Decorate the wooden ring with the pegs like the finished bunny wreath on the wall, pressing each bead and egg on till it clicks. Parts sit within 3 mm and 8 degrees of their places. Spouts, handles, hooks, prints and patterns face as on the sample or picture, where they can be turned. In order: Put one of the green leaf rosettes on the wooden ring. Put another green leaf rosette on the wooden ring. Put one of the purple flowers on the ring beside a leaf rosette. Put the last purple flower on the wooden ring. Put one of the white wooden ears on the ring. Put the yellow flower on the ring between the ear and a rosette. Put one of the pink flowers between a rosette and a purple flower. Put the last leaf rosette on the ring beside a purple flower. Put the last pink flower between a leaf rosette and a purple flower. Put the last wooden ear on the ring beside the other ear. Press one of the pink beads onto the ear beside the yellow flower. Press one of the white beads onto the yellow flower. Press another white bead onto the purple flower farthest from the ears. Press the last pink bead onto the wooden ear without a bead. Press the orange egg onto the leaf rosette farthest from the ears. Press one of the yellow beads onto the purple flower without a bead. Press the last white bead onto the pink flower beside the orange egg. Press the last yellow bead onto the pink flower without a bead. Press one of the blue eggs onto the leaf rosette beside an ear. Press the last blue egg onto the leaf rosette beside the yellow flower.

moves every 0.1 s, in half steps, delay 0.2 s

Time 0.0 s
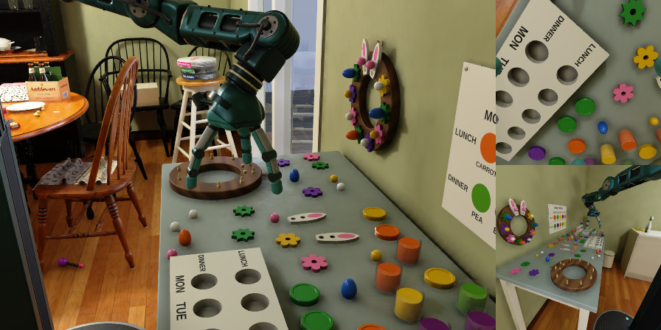C521 R491580437500600500595500533148t500416653i573542653m427542653e453509479

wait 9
Rt500501500i499499500m501499500
Rt500503500i494497501m506497501
Rt500522506i482489505m518489505
Rt500523506i482489505m518489505
Rt500521505i482489504m518489504
Rt500512501i484491501m516491501
Rt500507500i488493500m512493500
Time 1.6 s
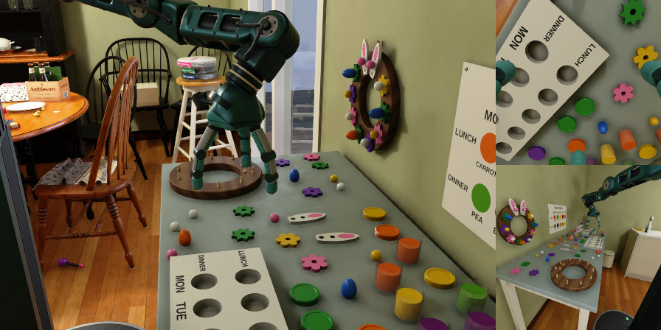C521 R491580437500600500595500533114t500436658i557533657m443533657e453509479

Rt500506499i491495499m509495499
Rt500507498i493496498m507496498
Rt500509498i494496498m506496498
Rt500511497i494497498m506497498
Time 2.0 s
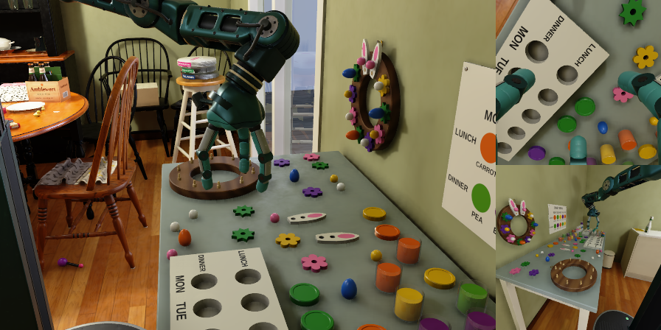C521 R491580437500600500595500533085t500447658i542525657m458525657e453509479

Rt500511496i494497497m506497497
Rt500509496i494497497m506497497
hold
R501502502500498500500
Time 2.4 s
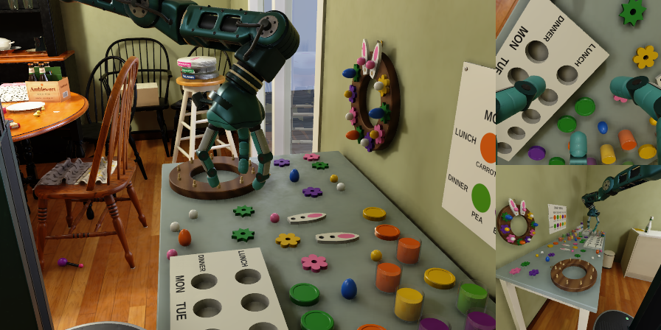C521 R491580437500600500595500533064t500460654i535520654m465520654e453509479

R506506508502496499500
R513514515502490499500e499520513
R519520523500484497500e503538518
R524528532502480496500e499546526
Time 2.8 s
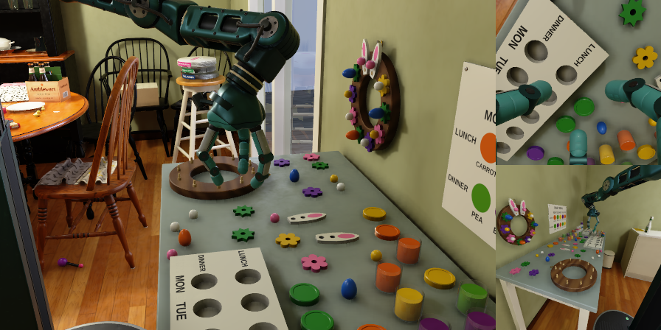C521 R491581438501600501594499535058t500463652i532519653m468519653e454510480

R527532540502474496500e498550531
R528538549504470495500e497560537
R527540557504466495500
R524542564504462495500
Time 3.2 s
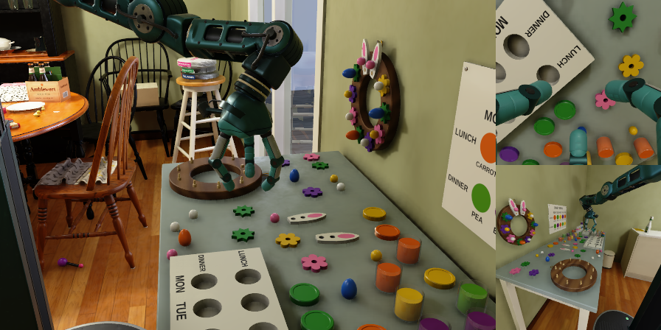C521 R497588447503600503585496552058t500463652i532519653m468519653e453521486

R517544571502456496500
R511544576502454496500
R502542580500454497500
R493538582500454497500
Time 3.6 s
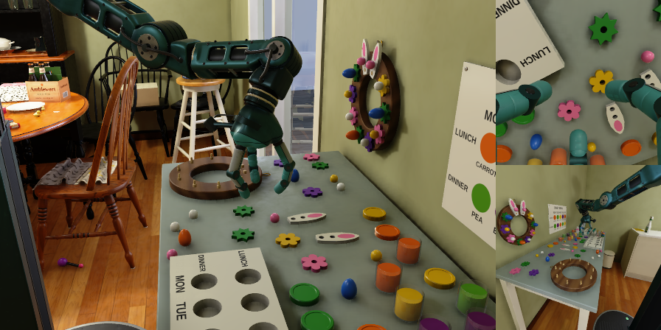C521 R501595459504600506569493572058t500463652i532519653m468519653e449536497

R484536583499452498500
R476530579499452498500
R468526575497454500500
R462520570497456500500
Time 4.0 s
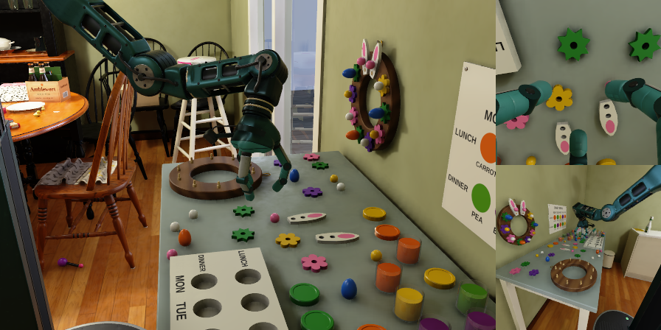C521 R499603476504600507541492591058t500463652i532519653m468519653e440552509

R457514566496458501500
R455510557496460501500
R455506547496464501500
R457502539496468501500
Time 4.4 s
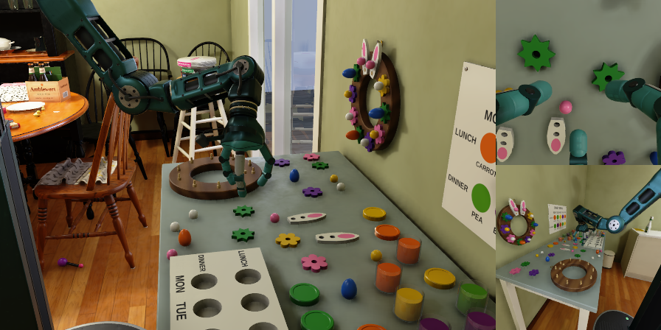C521 R491607490502600505511495599058t500463652i532519653m468519653e427563517

R460500534496474501500
R467500526496478501500
R474498519498482501500
R481498511498488501500
